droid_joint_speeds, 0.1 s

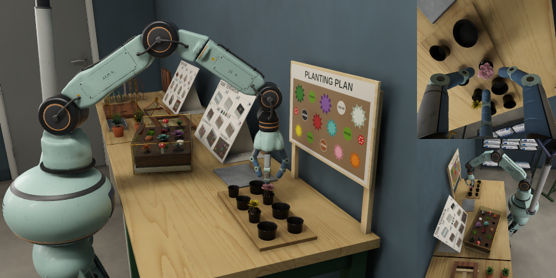R joints 20 47 75 2 54 39, 569 -214 107, 0 0 -100, 50 -87 0, 50, tips 0 -33 147, 29 17 147, -29 16 146. Torso joints 317. Base. Camera 60 -1293 626, 27 91 -32, 95 -30 -4

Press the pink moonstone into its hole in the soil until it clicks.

[0.00, 0.11, 0.00, 0.00, -0.11, 0.00, 0.65, 0.000, 0.000, 0.000, 0.000, 0.000, 0.000, 0.000, 0.000, 0.000, 0.000, 0.000, 0.000, 0.00]
